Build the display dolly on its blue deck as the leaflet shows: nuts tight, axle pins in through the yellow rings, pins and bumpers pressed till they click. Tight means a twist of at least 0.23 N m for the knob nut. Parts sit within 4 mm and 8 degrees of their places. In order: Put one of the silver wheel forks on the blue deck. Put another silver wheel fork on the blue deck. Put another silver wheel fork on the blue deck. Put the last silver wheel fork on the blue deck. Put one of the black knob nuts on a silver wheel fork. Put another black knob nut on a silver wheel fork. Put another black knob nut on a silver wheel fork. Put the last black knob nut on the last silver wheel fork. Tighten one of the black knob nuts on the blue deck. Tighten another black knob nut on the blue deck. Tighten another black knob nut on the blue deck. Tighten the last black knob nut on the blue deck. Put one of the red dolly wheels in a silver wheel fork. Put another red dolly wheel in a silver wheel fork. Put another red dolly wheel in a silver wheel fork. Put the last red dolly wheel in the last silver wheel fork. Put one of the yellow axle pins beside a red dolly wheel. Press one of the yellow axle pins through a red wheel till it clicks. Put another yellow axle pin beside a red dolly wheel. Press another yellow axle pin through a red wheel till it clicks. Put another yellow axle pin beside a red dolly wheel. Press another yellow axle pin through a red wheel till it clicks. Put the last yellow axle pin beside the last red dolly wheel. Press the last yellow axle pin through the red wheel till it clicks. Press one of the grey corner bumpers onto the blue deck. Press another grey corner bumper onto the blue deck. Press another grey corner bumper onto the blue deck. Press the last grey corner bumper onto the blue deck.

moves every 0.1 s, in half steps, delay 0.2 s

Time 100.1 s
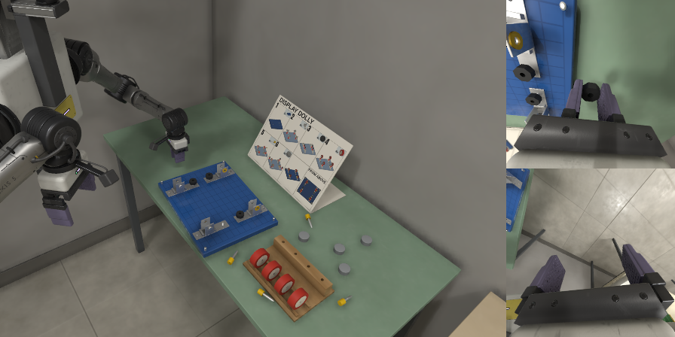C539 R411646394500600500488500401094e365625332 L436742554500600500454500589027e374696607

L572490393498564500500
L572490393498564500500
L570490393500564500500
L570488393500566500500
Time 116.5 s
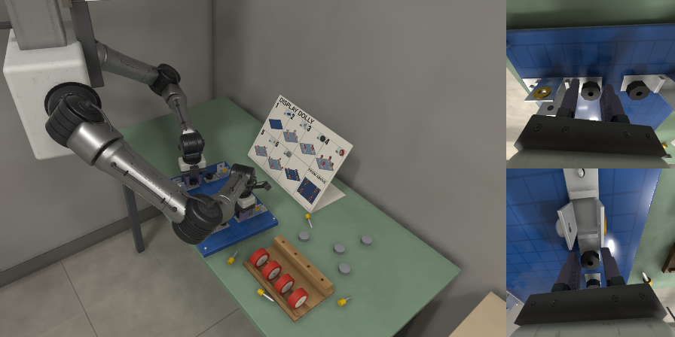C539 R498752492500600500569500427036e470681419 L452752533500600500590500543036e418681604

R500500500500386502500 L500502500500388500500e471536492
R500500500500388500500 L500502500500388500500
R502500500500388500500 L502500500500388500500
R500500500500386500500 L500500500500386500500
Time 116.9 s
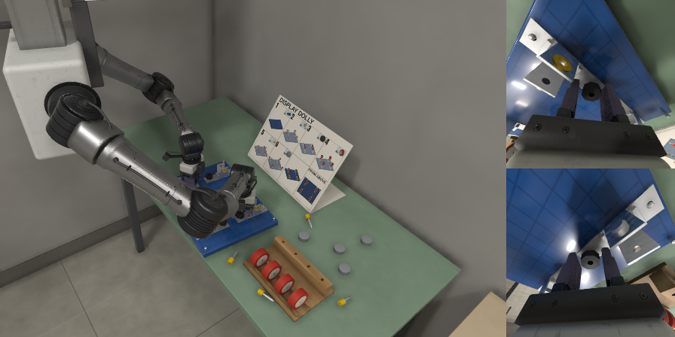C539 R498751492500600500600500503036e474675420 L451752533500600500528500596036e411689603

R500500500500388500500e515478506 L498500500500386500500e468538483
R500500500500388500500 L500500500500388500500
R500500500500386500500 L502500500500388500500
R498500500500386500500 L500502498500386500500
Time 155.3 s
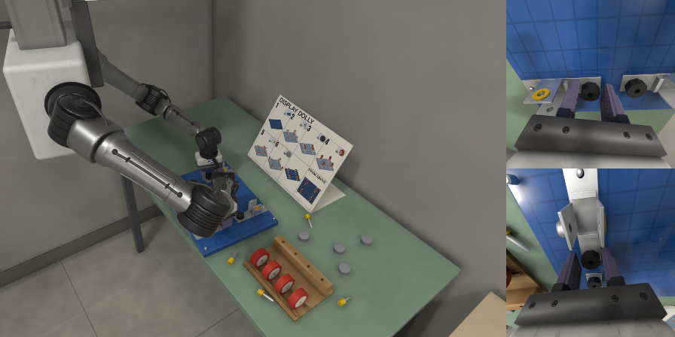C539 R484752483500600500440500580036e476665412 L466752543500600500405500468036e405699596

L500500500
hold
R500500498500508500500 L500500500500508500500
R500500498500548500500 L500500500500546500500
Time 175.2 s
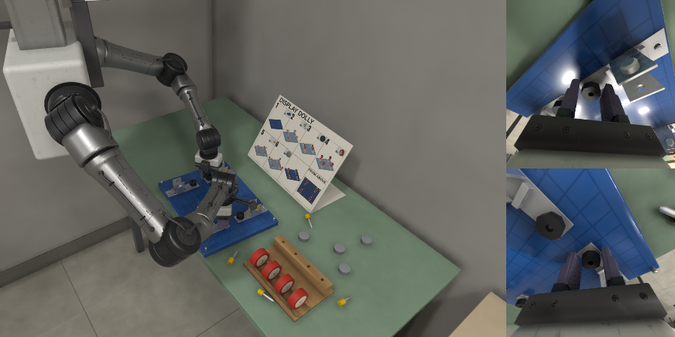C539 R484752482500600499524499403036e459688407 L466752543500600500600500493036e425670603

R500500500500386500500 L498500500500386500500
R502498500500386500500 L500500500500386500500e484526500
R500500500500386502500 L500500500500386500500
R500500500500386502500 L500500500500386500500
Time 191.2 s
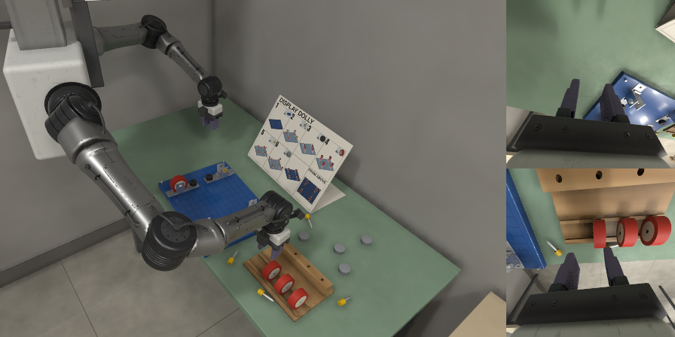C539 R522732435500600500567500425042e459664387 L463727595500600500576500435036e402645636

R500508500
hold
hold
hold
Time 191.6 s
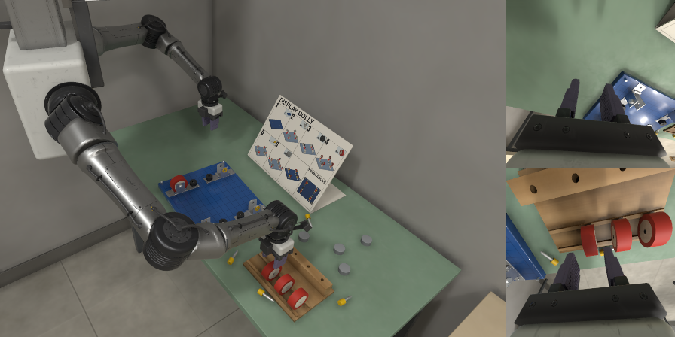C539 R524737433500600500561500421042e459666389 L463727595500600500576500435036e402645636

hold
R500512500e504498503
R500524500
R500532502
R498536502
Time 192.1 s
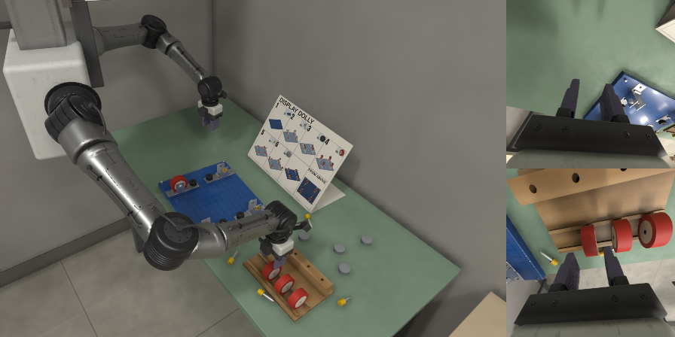C539 R524739433500600500561500421042e460667390 L464727595500600500576500435036e402645636

R498532500
R500526500
R500516500
hold
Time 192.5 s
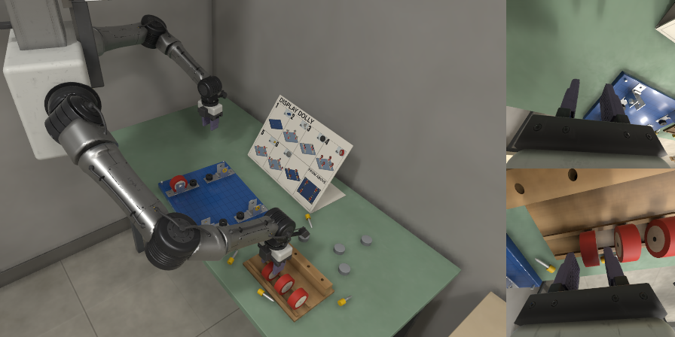C539 R524745433500600500561500421042e460669391 L463727595500600500576500435036e402645636

hold
R500498498500500500460
R500500500500500500460
R500500500500500500460
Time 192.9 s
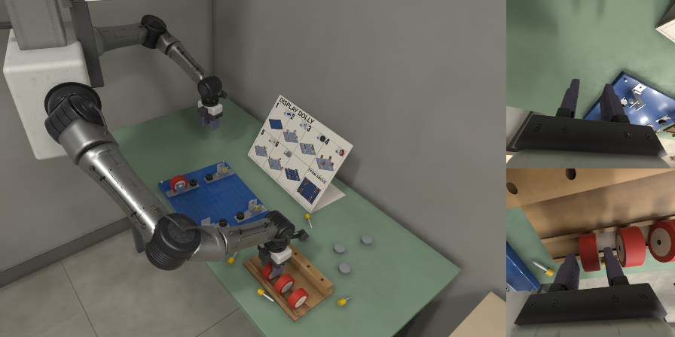C539 R524747433500600500561500421042e460670392 L464727595500600500576500435036e402645636

R500500500500500500464
hold
hold
hold
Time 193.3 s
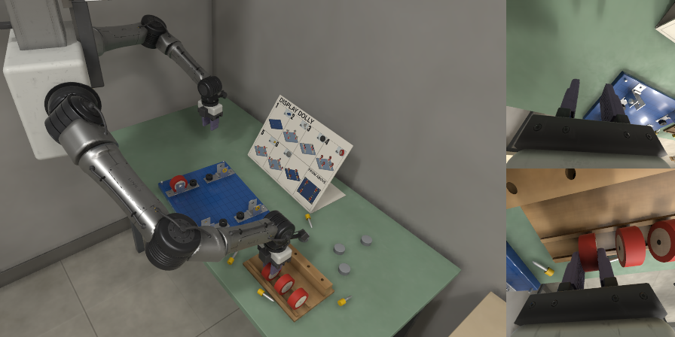C539 R524747433500600500561500421024e460670392 L463727595500600500576500435036e402645636

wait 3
R500482500
R499462506500496500500
R492444529500478500500
R478438559500456500500
R465448590500434500500
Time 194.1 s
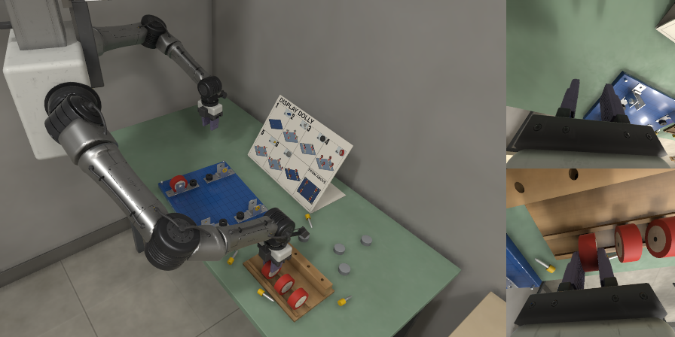C539 R524743433500600500562500422024e460669391 L463727595500600500576500435036e402645636

R458466611500420500500
R455478621500412500500
R455482623500410502500e533512553
R455482621500410502500e536510560
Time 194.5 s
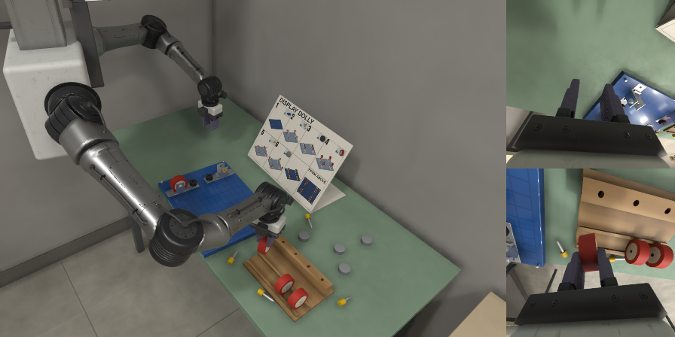C539 R517732451501600500590499457024e463667393 L463727595500600500576500435036e402645636

R455482623500410500500e537512568
R453484621500410500500e534512573
R453484623502410500500e535510582
R455482623502412500500
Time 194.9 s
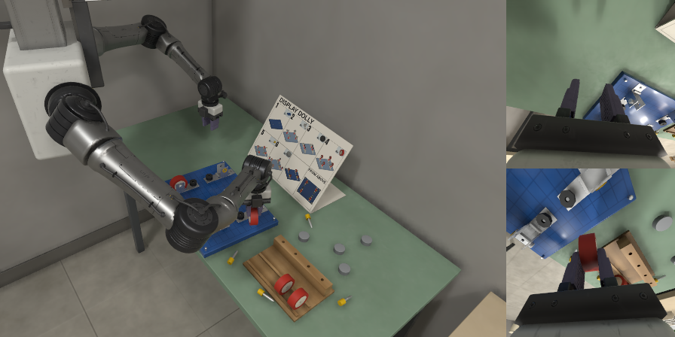C539 R507728477500600500597500523024e470670406 L464727595500600500576500435036e402645636

R455482621500412500500
R455482621500410500500
R455484621500410500500
R453482621500410500500
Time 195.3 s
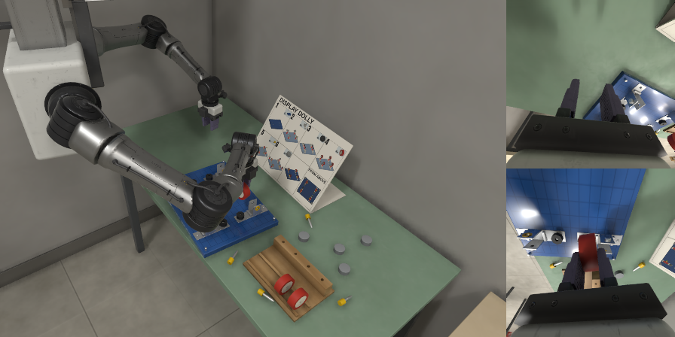C539 R497725503500600500562500579024e477671424 L463727595500600500576500435036e402645636

R453484623502410500500
R455488621502410500500
R456498613500414500500
R465520590500432500500
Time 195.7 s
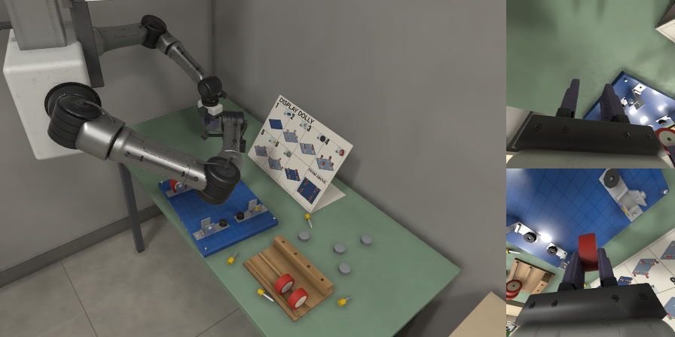C539 R487721530500600500499500600024e481670448 L464727595500600500576500435036e402645636

R475540563502454500500
R488544531502476500500
R497536508
R502522498
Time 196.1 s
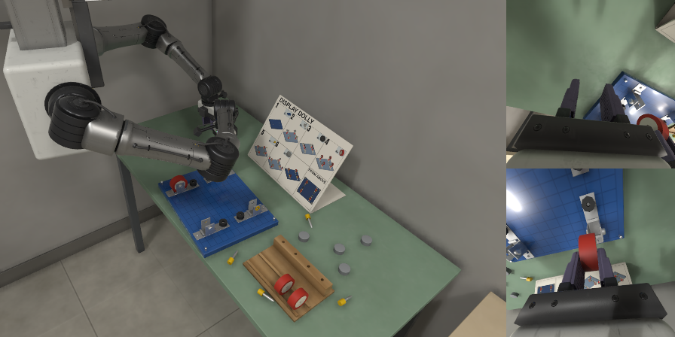C539 R480725550500600500450500587024e479670468 L463727595500600500576500435036e402645636

hold
hold
hold
R500512498498500500500
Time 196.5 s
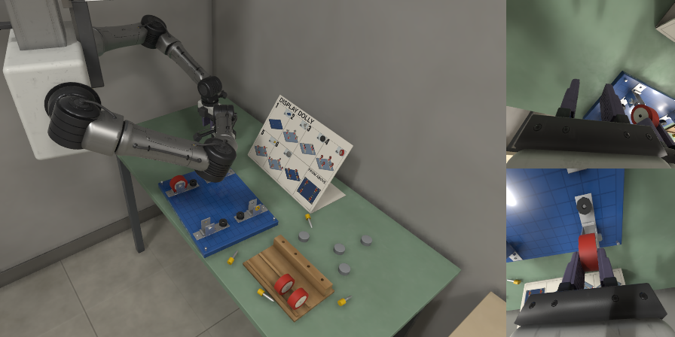C539 R479730551500600501447499585024e478672470 L463727595500600500576500435036e402645636

R500528498498498500500
R498540500
R498544500
R500542500
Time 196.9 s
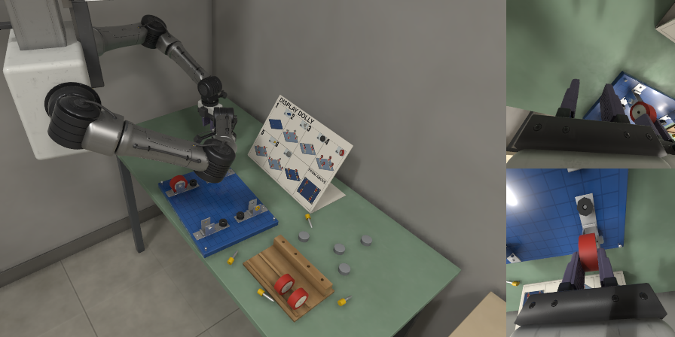C539 R479734551500600500446500584024e477673470 L463727595500600500576500435036e402645636

R500534500
R500520500
hold
hold
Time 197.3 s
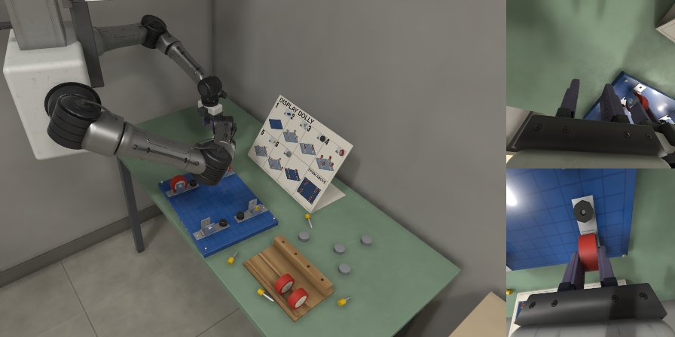C539 R479742551500600500446500584024e474677471 L463727595500600500576500435036e402645636

hold
R500500500500500500512
hold
hold
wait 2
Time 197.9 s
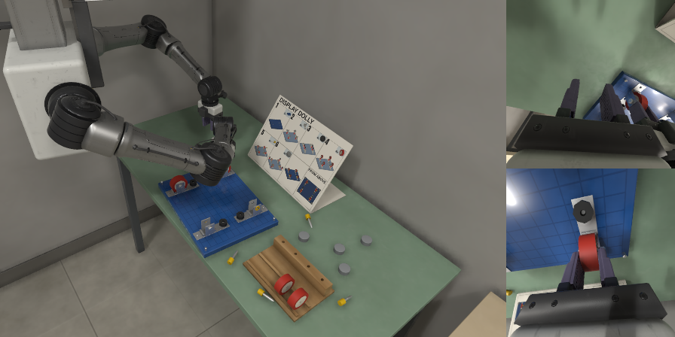C539 R479743551500600500446500584030e474678471 L464727595500600500576500435036e402645636

hold
R500490500
R500474500
R508454487500508500506e519474482
R515436466500524500500
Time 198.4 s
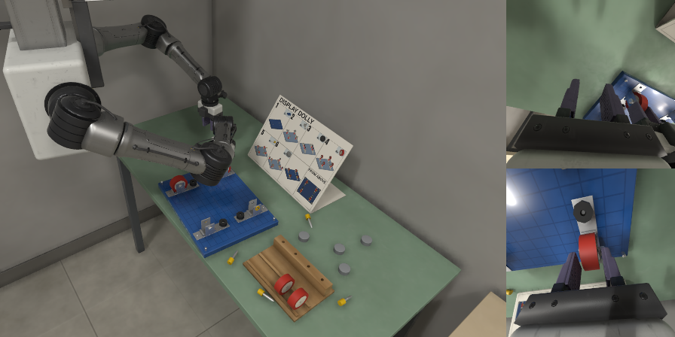C539 R479741551500600500446500584036e474678471 L463727595500600500576500435036e402645636

R527440435500544500500
R539462407500562500500
R546484387500574500500
R547494381500578502500
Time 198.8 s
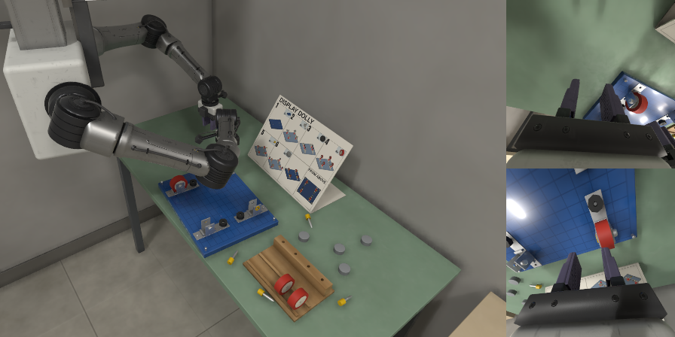C539 R484729541500600500467500595039e479672462 L464727595500600500576500435036e402645636

R549500382498580502500
R549502384498580500500
R549502382500580500500
R549500382500580500500
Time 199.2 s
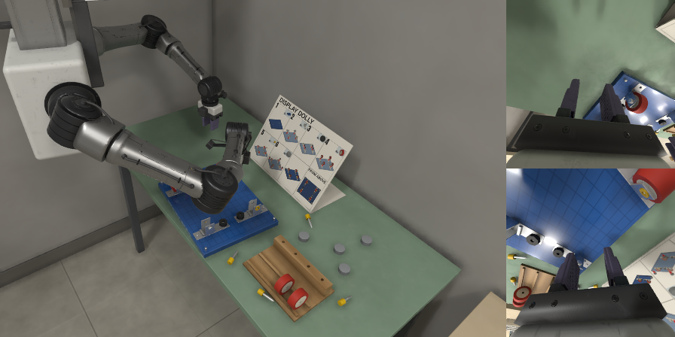C539 R494728516500600500525500597042e480673439 L464727595500600500576500435036e402645636

R549500382500578500500
R551500384500578500500e476480414
R549502384500578502500
R551500384498580502500
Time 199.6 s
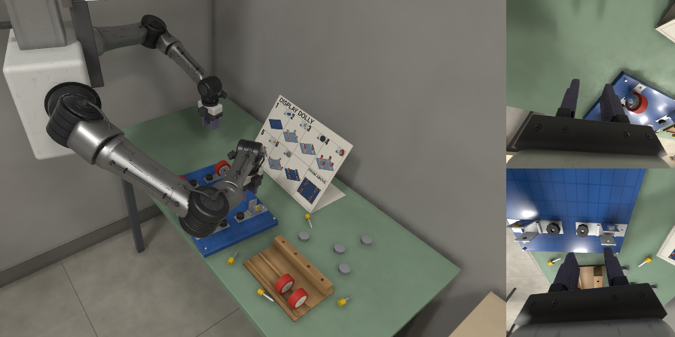C539 R504728490500600500575500566042e475671417 L464727595500600500576500435036e402645636

R549500384498580500500
R549500384500578500500
R549500382500578500500
R549500384500580500500
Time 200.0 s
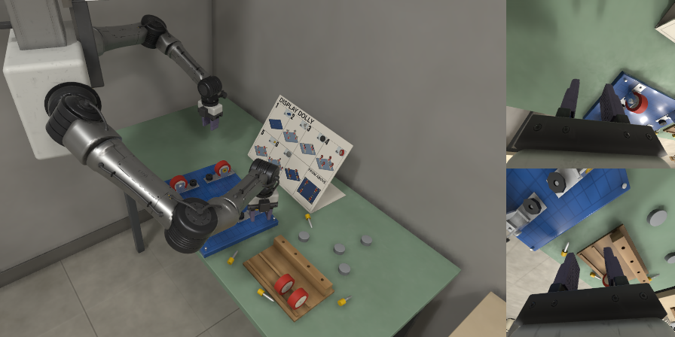C539 R515728465500600500599500512042e469667402 L463727595500600500576500435036e402645636

R549502384498580500500
R549504382498578500500
R545512391500572498500e489484478
R539526407500562498500e495496491
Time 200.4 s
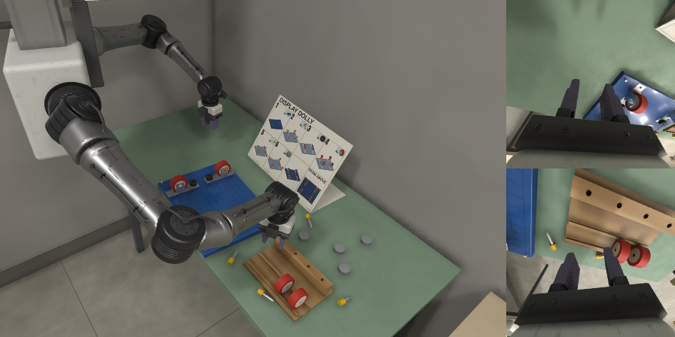C539 R525728440499600500589501454042e463664392 L463727595500600500576500435036e402645636

R530536433500546500500
R515538466500526500500
R504528488
R500514498498502500500
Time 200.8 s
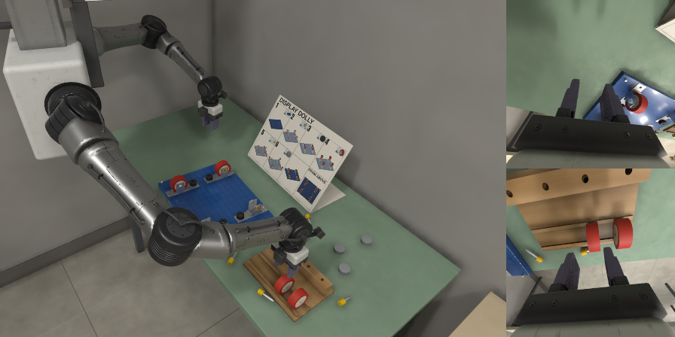C539 R533734422500600501562501422042e462663390 L463727595500600500576500435036e402645636

hold
hold
hold
R500512500500498500500
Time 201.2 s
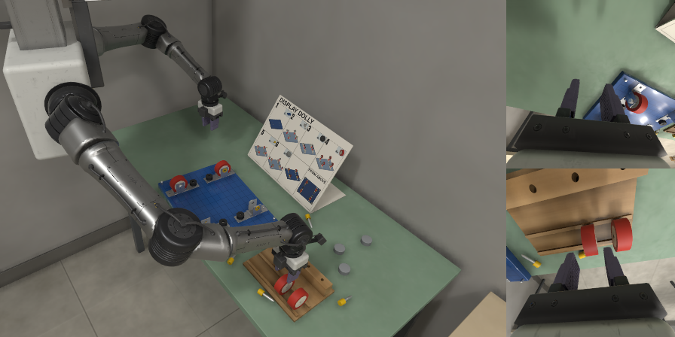C539 R533737421500600500561500420042e462665391 L464727595500600500576500435036e402645636

R500524500
R500534502500498500500
R500536500
R500534500
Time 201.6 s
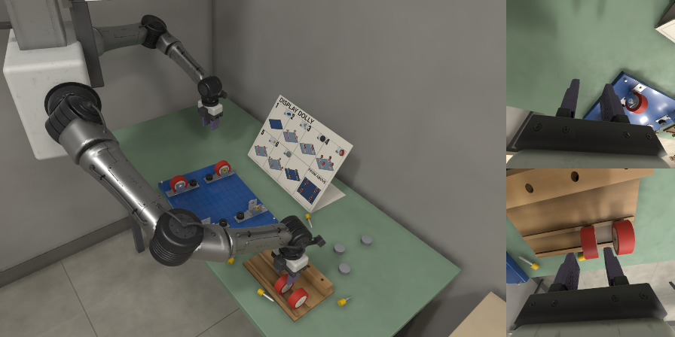C539 R533740421500600500561500421042e462666392 L464727595500600500576500435036e402645636

R500526500
R500514500
hold
R500500500
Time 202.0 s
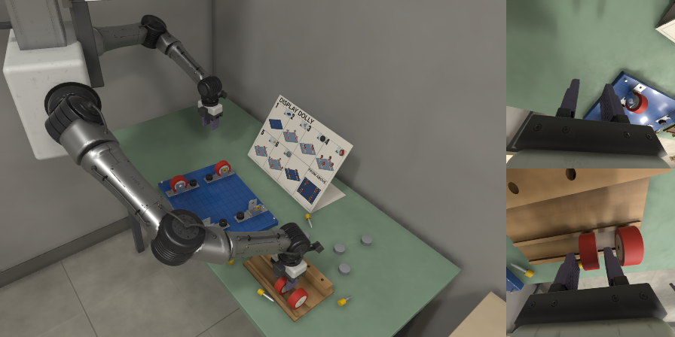C539 R533746421500600500562500421042e462669394 L463727595500600500576500435036e402645636

R500500500500500500460
R500500500500500500460
R500500500500500500460
hold
R500500500500500500461
hold
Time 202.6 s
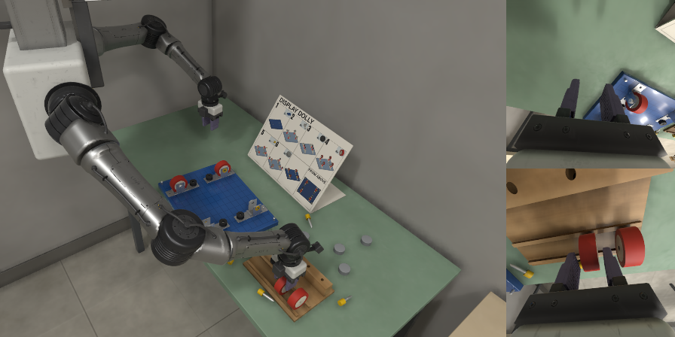C539 R533747421500600500562500421035e462670394 L464727595500600500576500435036e402645636

hold
hold
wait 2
R500484500
R495464503
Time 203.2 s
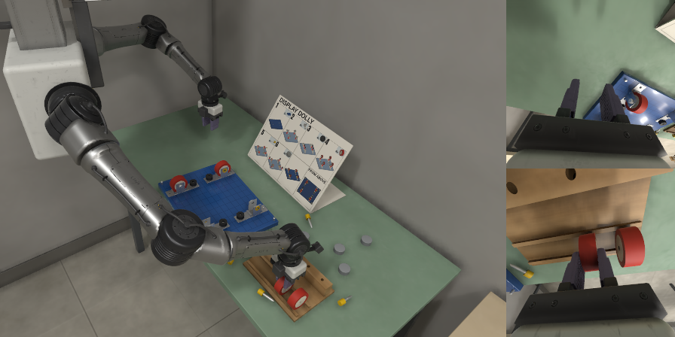C539 R533747421500600500562500421024e462670394 L464727595500600500576500435036e402645636

R477444521
R454434542500502500500
R429442561500504500500
R415456571500504500500
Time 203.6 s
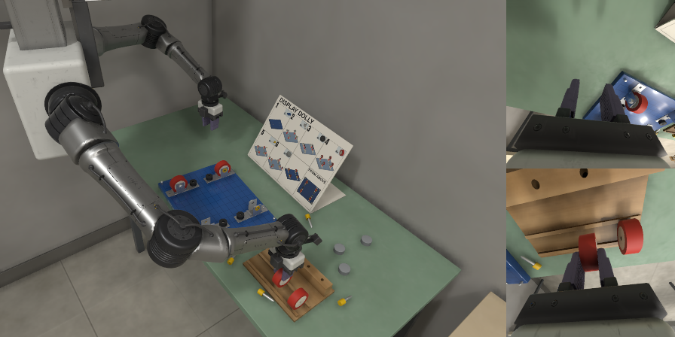C539 R530738424500600500562500421024e461666391 L464727595500600500576500435036e402645636

R406466580502504500500e485482478
R406474582502504502500e492488487
R406476582502504502500
R406476582500504502500
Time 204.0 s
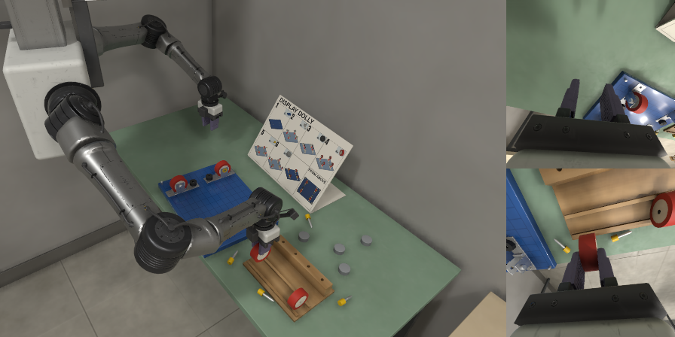C539 R509728442501600500559499419024e456660383 L463727595500600500576500435036e402645636

R404476581500504502500
R404478583500504500500
R405484584502506500500
R408492580
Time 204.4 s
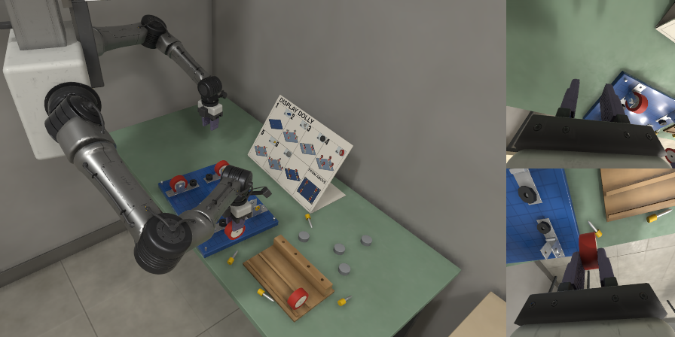C539 R492723457501600500557499418024e457662384 L463727595500600500576500435036e402645636

R422514566500504502500
R440534550
R468540528
R489534509
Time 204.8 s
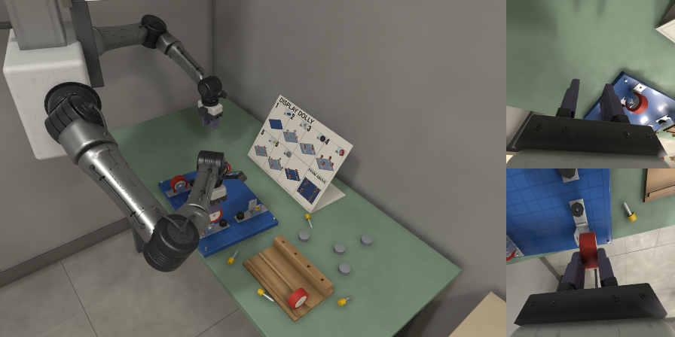C539 R474724472500600500554500416024e459670391 L464727595500600500576500435036e402645636

R500518500
hold
hold
hold
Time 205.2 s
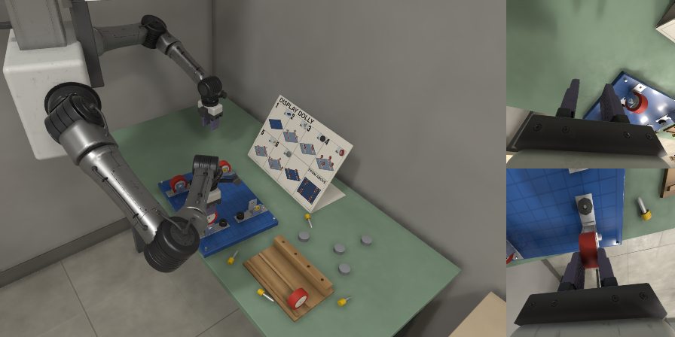C539 R471730475500600500554500416024e459676394 L464727595500600500576500435036e402645636

R500512498
R500526498
R500538500
R500540502
R500538500
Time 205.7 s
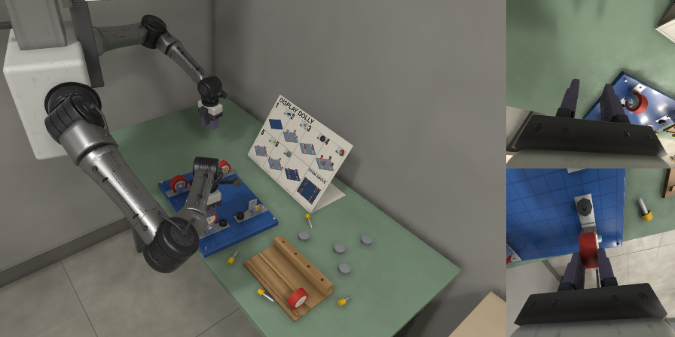C539 R471733474500600500554500416024e458677394 L464727595500600500576500435036e402645636

R500530500
R500516500
hold
hold
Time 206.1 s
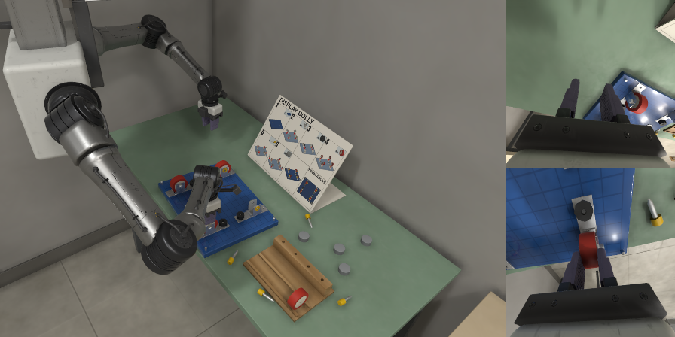C539 R471741475500600500554500416024e456680396 L463727595500600500576500435036e402645636

R502502500500500500512
hold
hold
R500502500
hold
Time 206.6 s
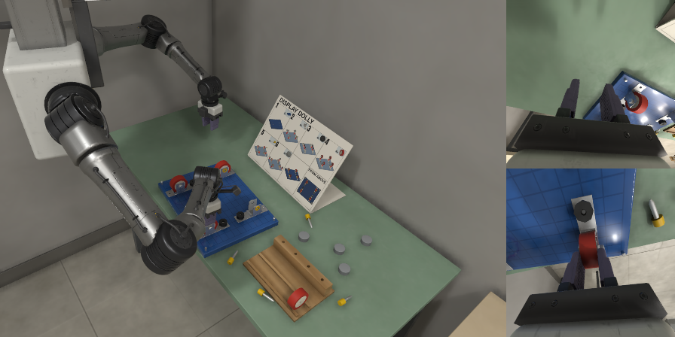C539 R471741475500600500554500416028e457680396 L463727595500600500576500435036e402645636

hold
R500492500e506490499
R500476500
R514458490500500500506
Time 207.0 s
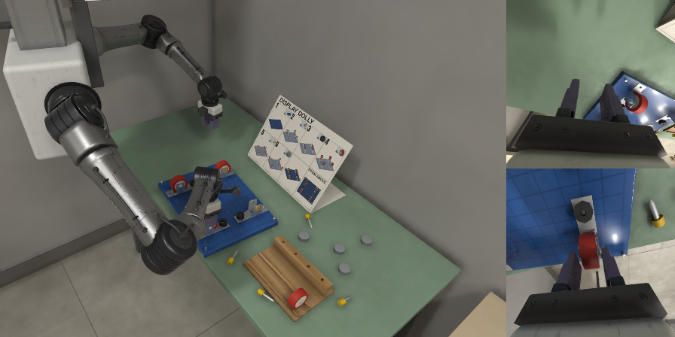C539 R471741475500600500554500416036e456680396 L463727595500600500576500435036e402645636

R530444472500498500500
R554446449
R574464432500498500500
R585482423500496500500
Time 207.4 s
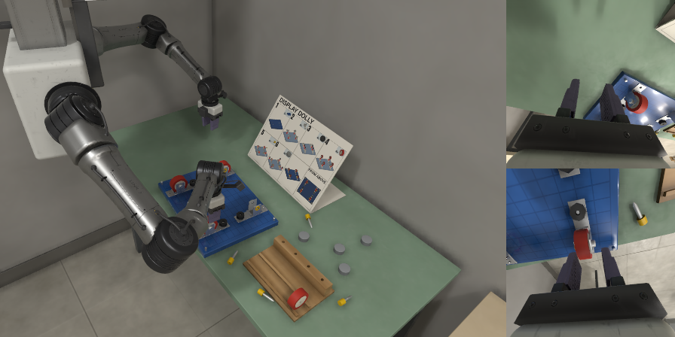C539 R475732471500600500555500416039e458674393 L463727595500600500576500435036e402645636

R590494420
R590498418500498500500
R590500418500496500500
R590500418
